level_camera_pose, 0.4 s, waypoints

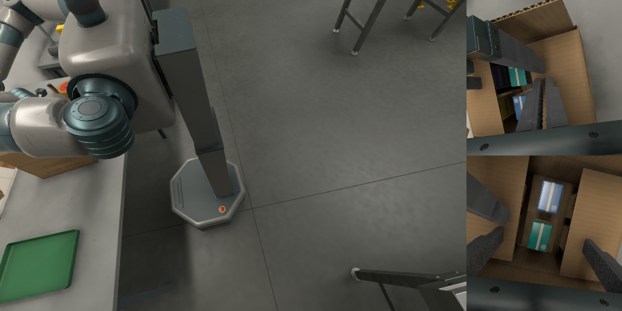R -900 700 516, 6 99 -16, -91 -2 -41, 128. L -819 691 515, -36 92 15, 91 30 30, 6. Base. Camera 840, -5 88 48, 100 5 0
R275675379506599484409498459128 L295673379464592515591530530006 B500500500

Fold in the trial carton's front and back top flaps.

R276676379507599484409500459128 L295652373475587542597522512009
